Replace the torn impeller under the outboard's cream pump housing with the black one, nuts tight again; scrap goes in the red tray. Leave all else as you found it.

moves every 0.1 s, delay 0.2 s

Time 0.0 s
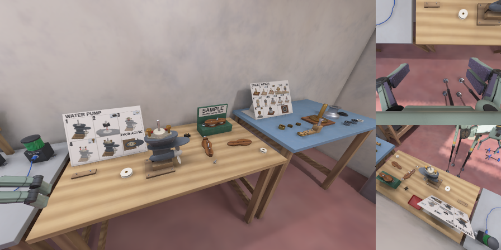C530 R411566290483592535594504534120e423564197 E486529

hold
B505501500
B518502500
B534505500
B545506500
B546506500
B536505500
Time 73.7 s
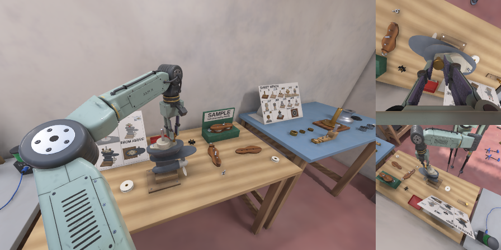C530 R485580380500600500430500428024e442541304 E486529

R500500500500444500500e499504502
R500500500500445500500
R500500500500445499500
R500500500500448500500
R500499500500467500500
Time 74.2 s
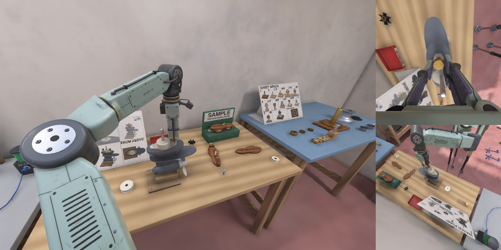C530 R485580380500600500524500403024e442541304 E486529

R500498500500487500500
R500497500
R500496500
hold
hold
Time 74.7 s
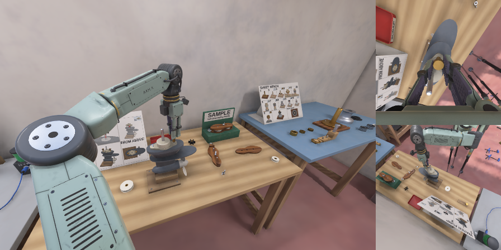C530 R485579380500600500568500427024e443539303 E486529

hold
R500496500e502495498
R500491500
R500483500
R500477500
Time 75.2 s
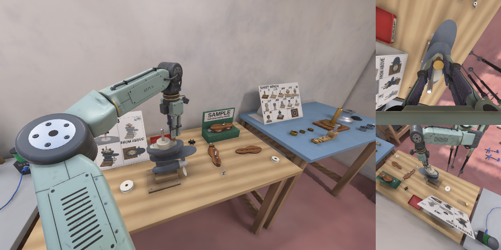C530 R485578380500600500568500426024e443538303 E486529

R500473499
R500475499
R500481500
R500488500
hold
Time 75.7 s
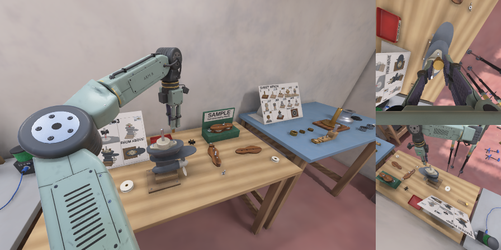C530 R485566380500600500568500426024e447534303 E486529

R500499500
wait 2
R498499495500501500500
R496497488500502500500e492495488
R492494475500504500500e484493478
R488491464500506499500e478493470
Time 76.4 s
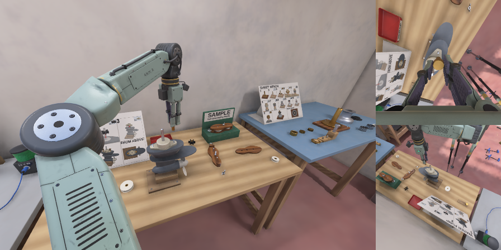C530 R484564379500600500567500426024e447533303 E486529

R481490457500507499500
R475490453499507500500
R468492455499507500500
R462495460499507500500
R455499466498507500500
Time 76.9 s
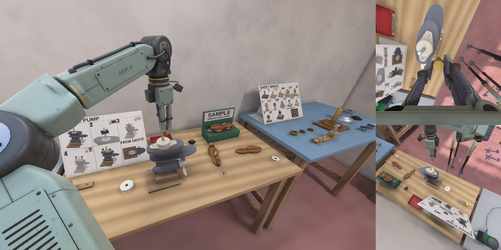C530 R478560364500600501560501420024e436530286 E486529

R451502470498508500500e477513465
R448506476499507500500e479515468
R448508481500506500500e482516473
R447512486499506500500e484519478
R447515489499507500500e485520481
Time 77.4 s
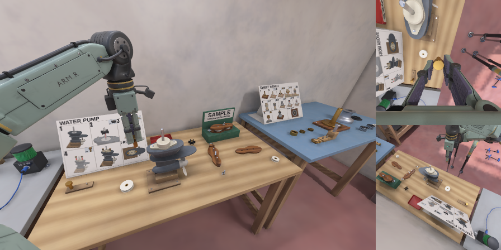C530 R454560344500600501548501412024e423536267 E486529

R447519493500506501500e487520485
R448521497500506501500e492512485
R449525500500506501500e495506487
R451526503500505501500e495509493
R453530507500505501500e493517501
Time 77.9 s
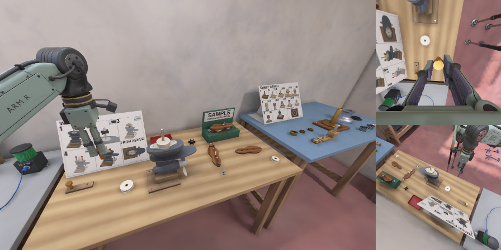C530 R426568339501600500538500408024e416545257 E486529

R455533511500505500500e493521507
R459535514501505500500e494519509
R461538516501505501500e495520513
R465540519501505501500e497519515
R469542521500505501500
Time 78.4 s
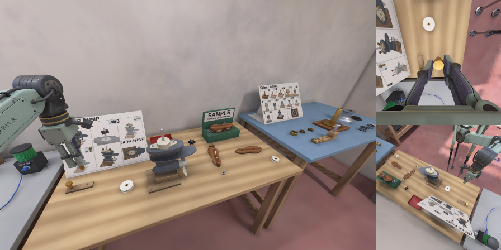C530 R402584342501600500529499404024e412553258 E486529

R471543523500505501500
R473544524501504501500
R476543523501504501500
R479539522501504502500
R483531518500503502500e505514522
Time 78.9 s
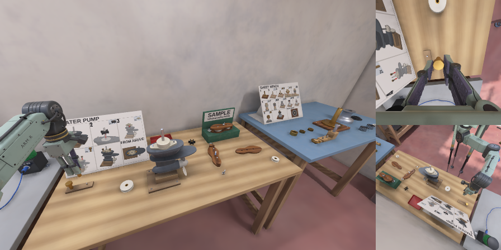C530 R386606352502600500521499402024e412564269 E486529

R487525515500502501500e506508518
R492516510
R496508507501501501500
R498503504
R500502502
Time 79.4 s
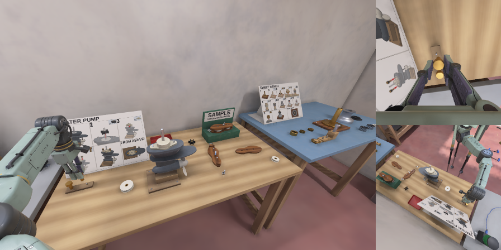C530 R377621360501600499516499401024e414572279 E486529

R500501501
hold
hold
hold
R503504500
R505508500
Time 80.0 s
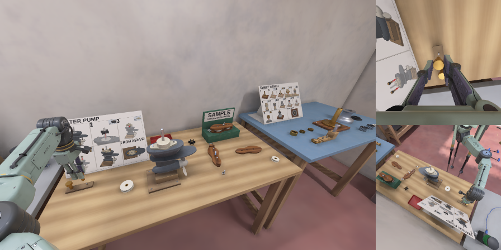C530 R377623362500600500515500401024e414572280 E486529

R505511500
R503511500500500499500
R501511500
R500511500
R500510500
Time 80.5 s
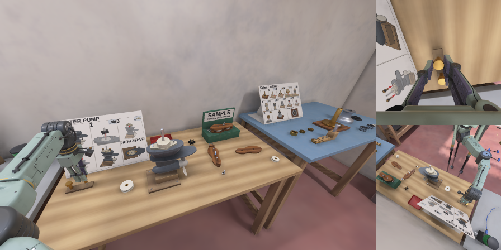C530 R379627362500600500515500401024e413575279 E486529

R501508500
R500505500
hold
hold
R500500500500500500540
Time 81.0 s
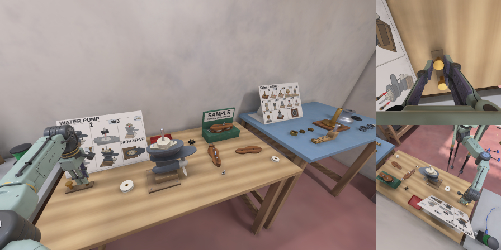C530 R378631362500600500515500401024e413577278 E486529

R500500500500500500540
R500499500500500500540
R500499500500500500540
R500500500500500500536
hold
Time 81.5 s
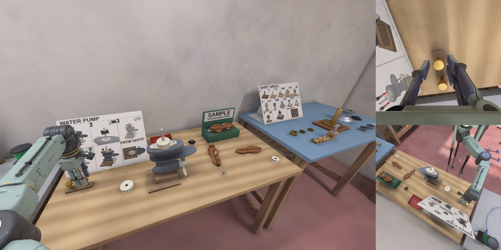C530 R378631362500600500515500401040e413577279 E486529

hold
hold
hold
hold
R500499500
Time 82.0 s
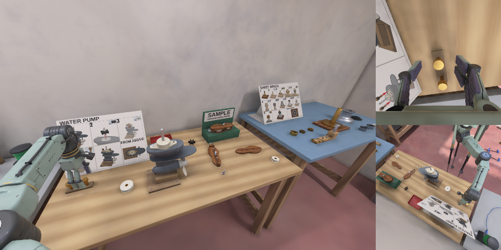C530 R378631362500600500515500401076e413577279 E486529

R500493500
R500486500500501500500
R499474498501507501500
R498465495502514503500e498481490
R497465491503525506500e495480481
R496469488504534508500e493483473
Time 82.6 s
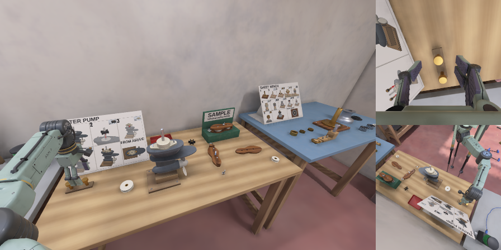C530 R378625361500600501511501401076e413575278 E486529

R494474486503538508500e494488469
R494473486503539509500e494488471
R495473486501539511500e496488471
R495474487500538512500e497490474
R494474486499539513500e498490473
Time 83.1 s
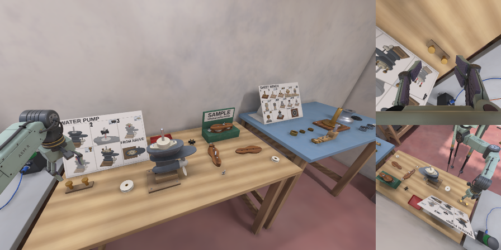C530 R376608355487599511448503414076e410566265 E486529

R494474486499538513500e499489473
R494474486497538514500
R495474486496537515500
R495474486495537516500
R494474486495536516500e502491476
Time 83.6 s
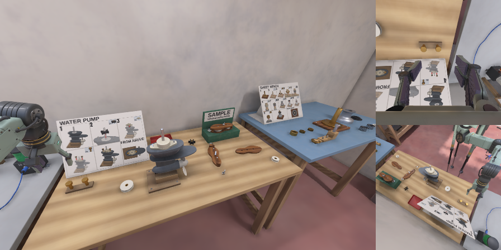C530 R373594347474594522407482468076e410560251 E486529

R494473487494536517500e504488476
R495474487493534518500
R495474486492535520500
R494474486491533520500
R494473486490533521500e505493479
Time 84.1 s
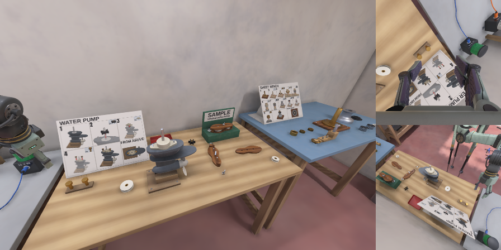C530 R371581341464588531414456526076e411556238 E486529

R495473487489533522500e507490478
R495474486488532523500
R494474486487531523500
R494473486487530524500
R495473486486529524500e508494480
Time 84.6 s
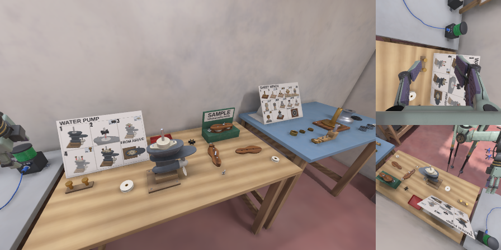C530 R368566333452577541473442577076e414553227 E486529

R495474486485528525500e509493480
R495474487485527525500e508495481
R494476487485524524500e507498483
R495477488486522523500e507498484
R496481490488518520500
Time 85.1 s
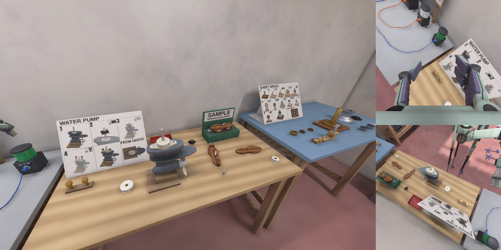C530 R365553326444567548533464587076e418550216 E486529

R497484492491514516500
R498490495494509511500
R499495497496505506500
R499498499498502503500
hold
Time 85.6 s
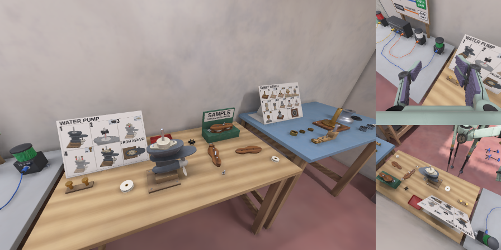C530 R363544321439558554565498576076e420550210 E486529

hold
R500500500
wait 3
B500498500
B500495501
B501492502
B502489503
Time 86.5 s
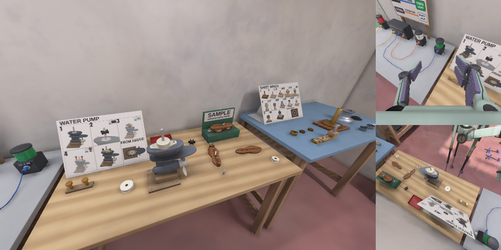C530 R363544321438557554565500576076e421550210 E486529

B502487503
B503485503
B503482504
B504479504
B504477505
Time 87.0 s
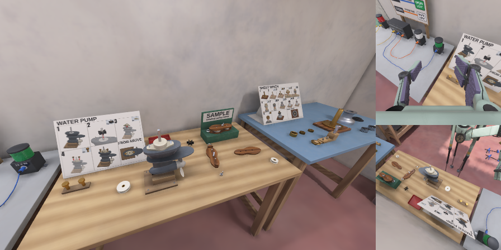C530 R363543321438557554565500576076e421550210 E486529

B504475505
B504473506
B505471506
B506469507
B506466508
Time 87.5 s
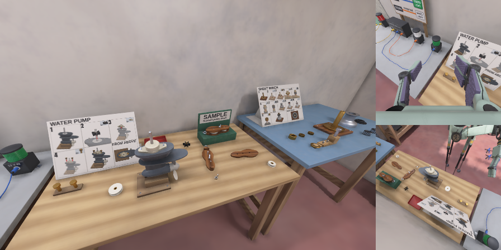C530 R363543321438557554565500576076e421550210 E486529

B506464508
B506462508
B507462508
B507460509
B508459509
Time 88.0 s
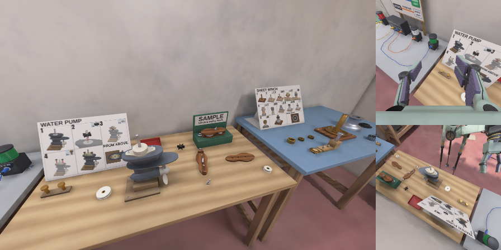C530 R363543321438557554565500576076e420550210 E486529

B508457509
B508456509
B507456510
B508455510
B508453510
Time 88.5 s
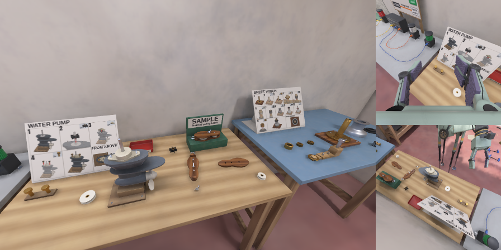C530 R363543321438557554565500576076e420550210 E486529

B508453510
B508453511
B509452511
B509452510
B509452510
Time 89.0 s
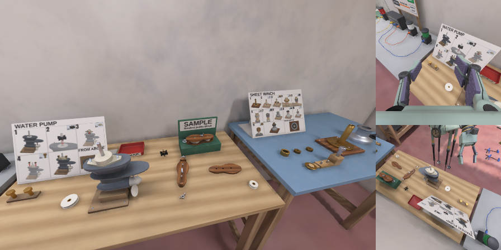C530 R363543321438557554565500576076e421550210 E486529

B508454510
B508454510
B508453510
B508453510
B508454510
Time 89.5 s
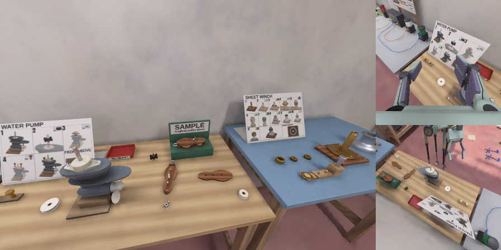C529 R363544321438557554565499576076e421550210 E486529

B508456510
B508457510
B508457509
B507459508
B507460508
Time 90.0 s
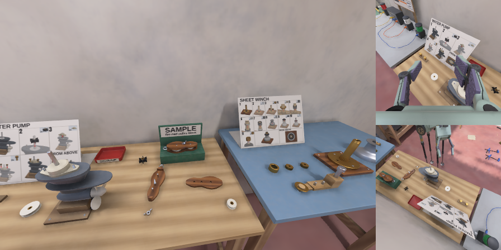C530 R363544321438557554565500576076e421550210 E486529

B506462509
B506465508
B506466508
B506467507
B505470506
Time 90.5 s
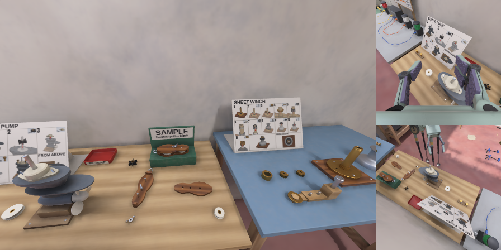C530 R363543321438557554565500576076e421550210 E486529

B505472506
B505474506
B504476506
B504479504
B503481504
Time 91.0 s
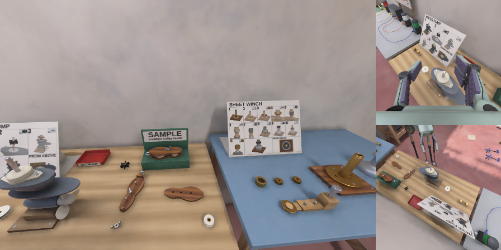C530 R363543321438557554565500576076e421550210 E486529

B503483504
B502486503
B502489502
B501491502
B501493502
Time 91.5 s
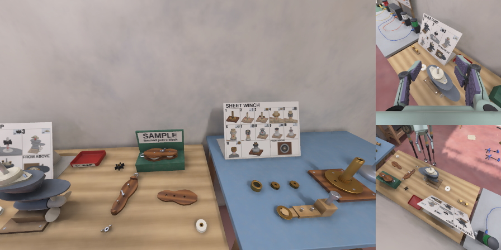C530 R363543321438557554565500576076e420550210 E486529

hold
hold
hold
hold
hold
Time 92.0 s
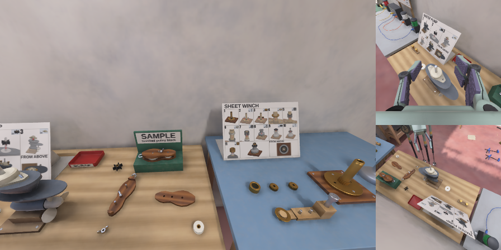C530 R363543321438557554565500576076e421550210 E486529

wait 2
E505500
E524501
E556503
E591505
E620507
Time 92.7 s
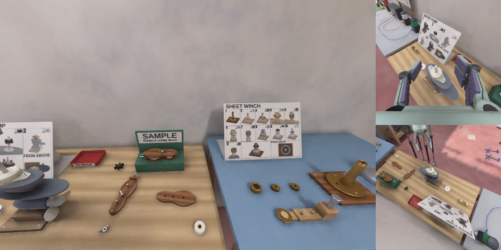C530 R365543324439557555567500574076e420550212 E487529

E636508
E639508
E625507
E599505
E562503
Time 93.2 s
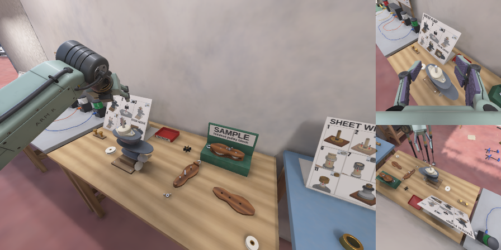C532 R441543384480557580597500525076e425549260 E521531

hold
hold
hold
hold
hold
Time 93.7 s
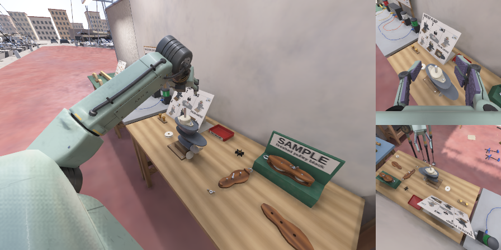C533 R498542396509557582599500490076e440549285 E541532

hold
R500504501500498500500
R501510502500496500500
R502520504500493500500
R502530506501490500500
R503539507501487500500e504501507
R503543508501485500500e507499510
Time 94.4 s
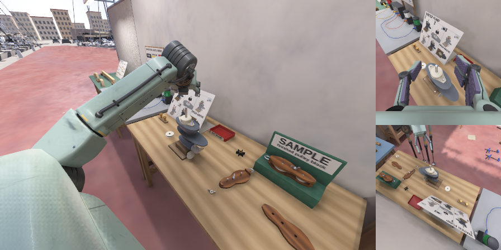C533 R499546397504557582600499495076e441549286 E541532

R503540507501485501500
R502536507500487501500
R502529505500490500500
R501523504500492500500
R501515502500495500500
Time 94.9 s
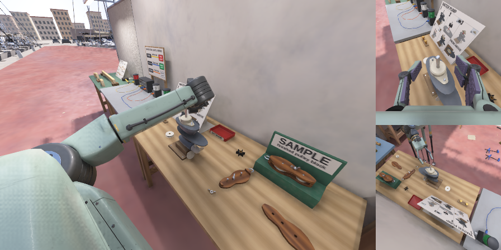C533 R500567400484556581598500520076e444550292 E541532

R501509501500497500500
R500504501
R500502501500499500500
R500501500
hold
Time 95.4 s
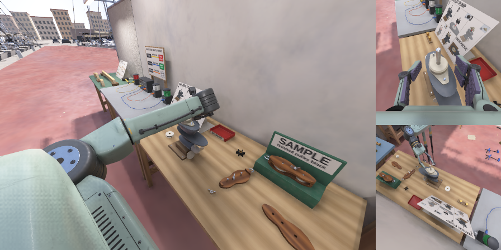C533 R501574402476556580596500528076e446552296 E541532

hold
hold
R499504503
R498510506500501500500
R497518511
R496521514
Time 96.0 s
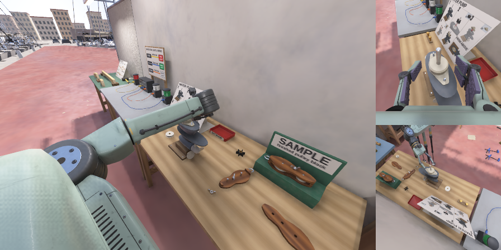C533 R501576403476556580596500529076e446552296 E541532

R496519512
R497514509e501504503
R499508505e501501502
R499506504
hold
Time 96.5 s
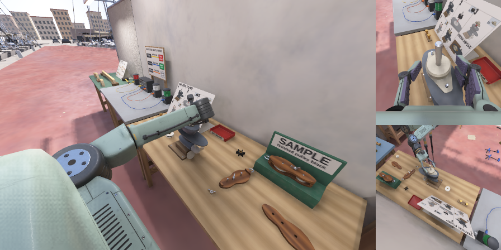C533 R499585408477556580596500528076e446557299 E541532

hold
hold
R500500500500500500475
R500500500
hold
hold
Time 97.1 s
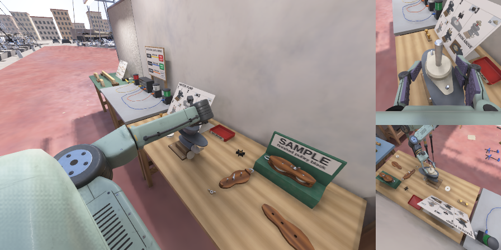C533 R499586409477556580596500528075e446558299 E541532

hold
hold
hold
hold
hold
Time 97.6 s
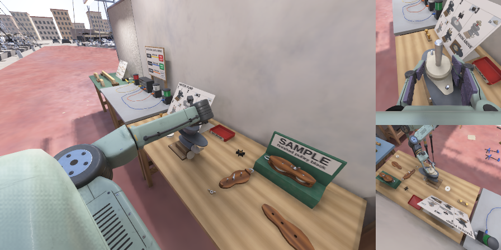C533 R499586409477556580596500528059e446558299 E541532

R500496500
R500493500
R500490500
R500488500
R500488500
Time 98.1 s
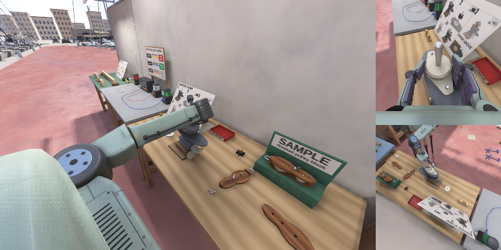C533 R499585409477556580596500528059e447557299 E541532

R500487500
R500481500
R500474500
R500469500
R500468500
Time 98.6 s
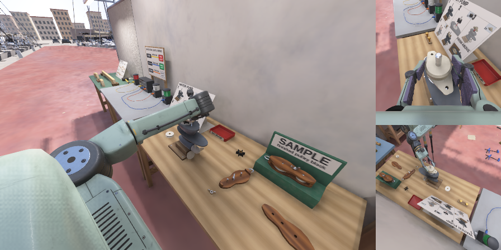C533 R499578409477556580596500528059e447554299 E541532

R500470500e505492501
R500476500e504501504
R500483500e502503504
R500490500
R500495500
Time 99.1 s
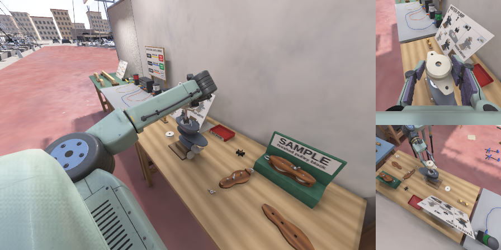C533 R499562409477556580596500528059e450550299 E541532

R500499500
hold
hold
R495498502500501501500
R488496504500502501500
R476493507500504500500
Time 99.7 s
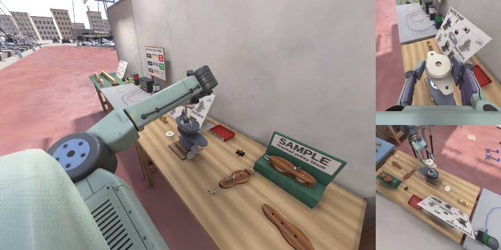C533 R499560409477556580596500528059e450550300 E541532

R465492510500506499500
R457498512500507500500
R455507513500507500500
R457518513501506500500e483521486
R458527512501506500500e484524487
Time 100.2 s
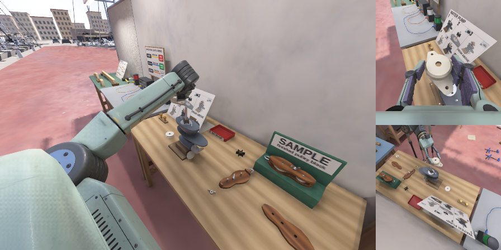C533 R485558413483556581598501520059e445554295 E541532

R459535511501506500500e484528487
R464540510500505500500
R471545509500505500500
R474548508500505500500
R478550506500504500500
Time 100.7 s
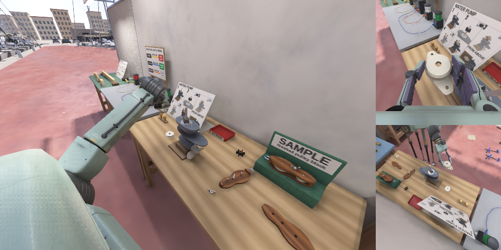C533 R464572419492556583600500510059e437567289 E541532

R481551504500503500500e494528492
R485552504500503500500
R487553503500504500500
R490553503500503500500
R492555502500503500500
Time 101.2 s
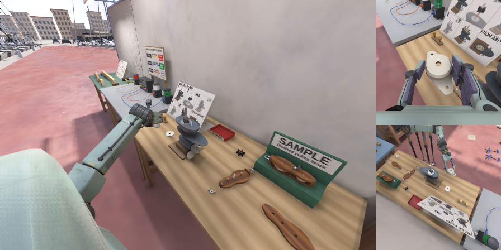C533 R452598422498556583600500502059e434583285 E541532

R495552502500503500500e502526495
R495546501
R496537500500501500500
R498530500500501500500
R499521500
